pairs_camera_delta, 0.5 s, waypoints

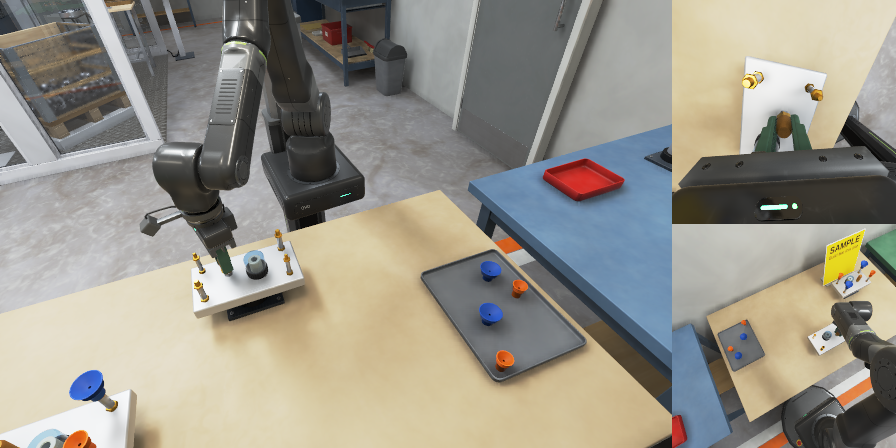R -225 78 702, 6 75 66, -59 -51 63, 19. Base. Camera 1479, -6 -75 -66

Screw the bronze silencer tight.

position x=+0 y=+1 z=+0 rotation rx=+3.7 ry=+44.4 rz=+39.2 grip=-10 | base forward=+0 left=+0 turn_left=+0.0
